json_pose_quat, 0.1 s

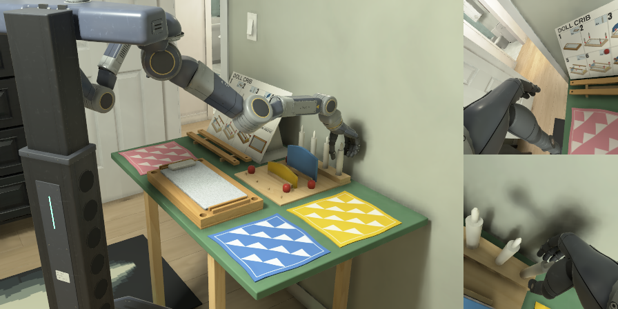R 569 -628 106, 0 1 -100, 82 -58 0, 46, tips 15 16 124, 21 77 126, 4 77 126, -12 78 122, -28 80 109. L 583 110 336, 2 1 -100, -100 -1 -2, 96, tips 15 12 123, 21 -106 124, 4 -106 125, -13 -107 122, -28 -104 102. Base. Camera -1029 -873 783, 85 35 -40, 38 -93 0
{"right": {"position": [0.569, -0.628, 0.106], "rotation": [0.003, -0.888, -0.459, -0.001], "gripper": 0.046, "thumb": [0.015, 0.016, 0.124], "index": [0.021, 0.077, 0.126], "middle": [0.004, 0.077, 0.126], "ring": [-0.012, 0.078, 0.122], "little": [-0.028, 0.080, 0.109]}, "left": {"position": [0.583, 0.110, 0.336], "rotation": [0.009, -0.710, 0.704, -0.004], "gripper": 0.096, "thumb": [0.015, 0.012, 0.123], "index": [0.021, -0.106, 0.124], "middle": [0.004, -0.106, 0.125], "ring": [-0.013, -0.107, 0.122], "little": [-0.028, -0.104, 0.102]}, "base": [0.000, 0.000, 0.000]}

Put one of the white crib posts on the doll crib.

{"right": {"position": [0.569, -0.628, 0.100], "rotation": [0.002, -0.889, -0.459, -0.002]}}
